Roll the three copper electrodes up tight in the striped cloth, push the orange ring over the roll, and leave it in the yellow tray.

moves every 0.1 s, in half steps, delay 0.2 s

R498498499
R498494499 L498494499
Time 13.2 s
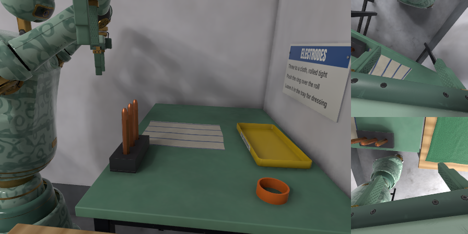C517 R459501363500600500519500402110e441479425 L429527468499600500480500598110e412470538

R496482500e495486497 L496480500e484470495
R494466499501500498500e490470497 L496464500501500498500e472448493
R491452499e487460495 L494454499e472444493
R496446500e483454493 L496446500e474446494
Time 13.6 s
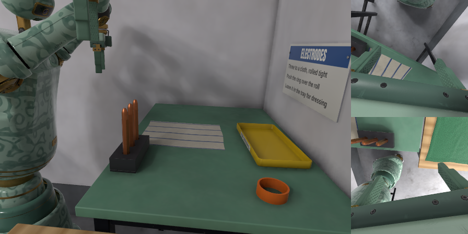C517 R458497362500600500519500402110e440475424 L429523468499600500480500598110e409464537

R500452500e485456494 L500452500e480452495
R502458501e489460496 L502458501e484456495
R500460500e489462496 L500460500e484456495
R500458500e489462496 L498458499e486458496
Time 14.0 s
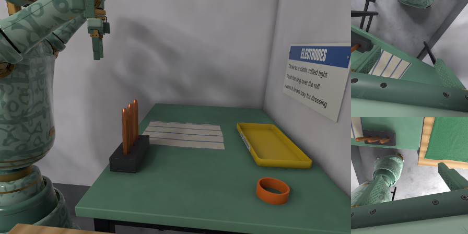C517 R458486362500600500519500402110e437465423 L429512468500600500480500598110e404453535

R500462500e490464497 L500462500e489460496
R502464501e492466498 L502464501e489460496
R502466501e495468497 L502466501e490462497
R502476501e498476499 L500476500e496468500
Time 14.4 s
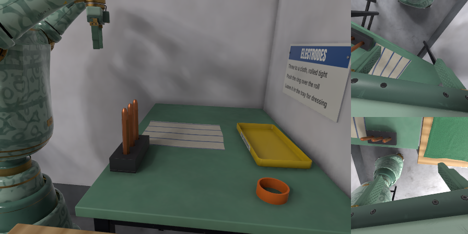C517 R458477362500600500519500402110e434457422 L429504468499600500480500598110e401444534

R502490501499500502500 L500490500e498484499
Le500496500
R500500500500500500500
R498496499
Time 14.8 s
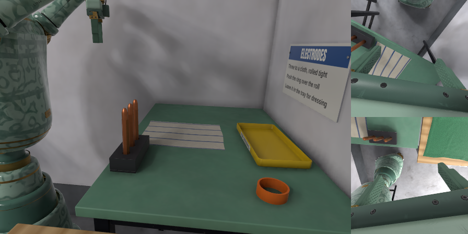C517 R459475363499600500519500402110e434454422 L429501468499600500480500598110e401440534

hold
hold
L501500498499504502500
L501502494496512502500
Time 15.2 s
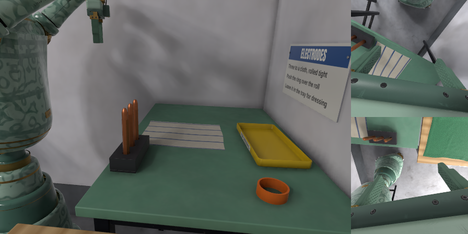C517 R458474362500600500519500402110e434454421 L429501468500600500480500598110e401440534

L502504489494522503500
L501508482491534504500e518520501
L502512476488544505500e523526500
L503514471485554503500e531538502
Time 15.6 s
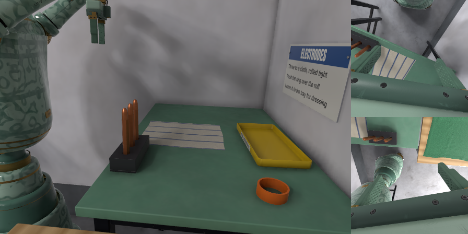C517 R459474362500600500519500402110e434454421 L430502466497600497493503600110e403442534

L505514468480560502500e535546504
L506516466476566502500e536554505
L505516464472572500500e540564503
L508516463468576495500e537568503
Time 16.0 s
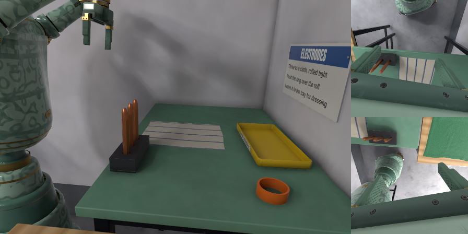C517 R459474362500600500519500402110e434454421 L431505458490598484542519589110e412453535

L509516464463576492500e533572507
L509514464462574490500e529574505
L512514468460572486500e527580502
L513514470458566485500e521580503
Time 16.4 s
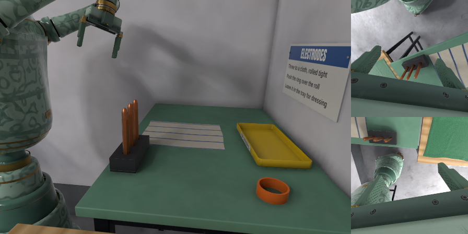C517 R459474363500600500519500402110e434454421 L433509450480592466584534543110e419469535

L514514476457560482500e516580505
L515512479459554479500e511574502
L515512483461546480500e506568501
L514512487465538480500e502560504
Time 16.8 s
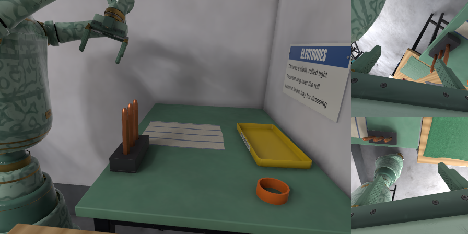C517 R459474363499600500519500402110e434454421 L437512445472582449596526489110e423486535

L512512491470532480500e501554498
L511510493475524483500e498544499
L507508495481518489500e497532501
L505506499486512492500
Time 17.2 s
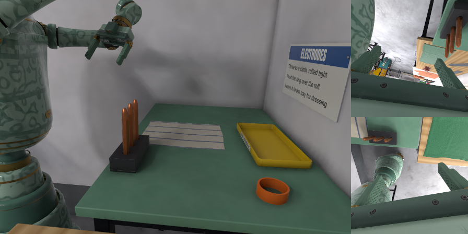C517 R459474363500600500519500402110e434454421 L440514442469572438592506461110e424498535

L503502499
L500500500498500499500
L498498499
hold
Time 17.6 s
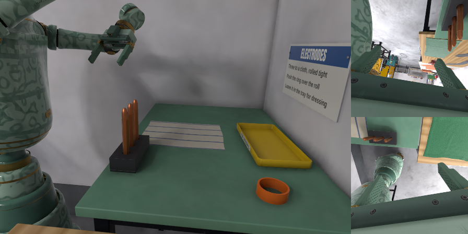C517 R459474363500600500519500402110e434454421 L441515442468569436590500456110e423501535

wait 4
L496498500
hold
L500498500
hold
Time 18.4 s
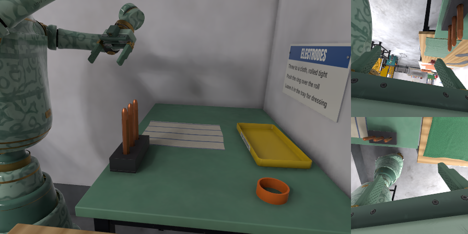C517 R459474363500600500519500402110e434454421 L440515442468569436590500456110e423501536

hold
R497500498
R493502492496500502500
R486502480493498508500
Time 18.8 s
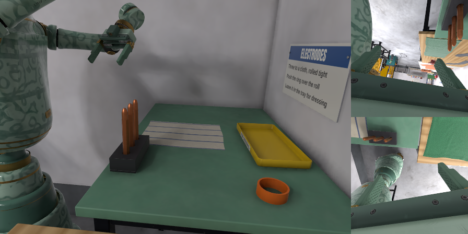C517 R458474362500600500519500402110e434454421 L441515442468569436590500456110e423501535

R477504468490496513500
R466504455485494517500
R456502444482494522500e527532477
R446500438480494530500e532542472
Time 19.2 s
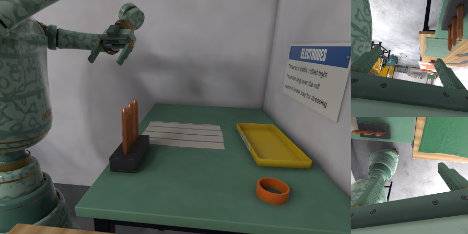C517 R454475356491599492522494403110e437457419 L441515442468569436590500456110e423501535

R435494437479492536500e532546468
R424480435477492544500e533552464
R417466440476492553500e532560461 Le500500500
R411450450477492563500e532572456
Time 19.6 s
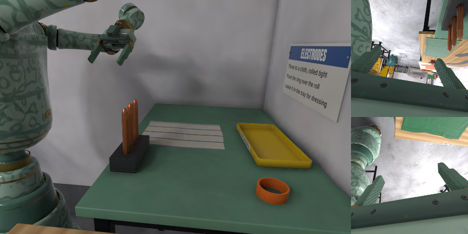C517 R440473342465591475530486406110e444466412 L441515442468569436590500456110e423501535

R409432466479494571500e529578454
R417412487482500579500e524586447
R429394514485506589500e519594439
R451382545491514594500e510600434
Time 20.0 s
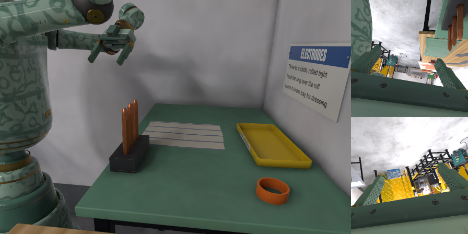C517 R421458334427557462541491409110e450482401 L441515442468569436590500456110e423501535

R483376581493526600500e501604427
R519380615495538604500e489608420
R555400636501550602500e475608411
R585426644501560598500e460602398
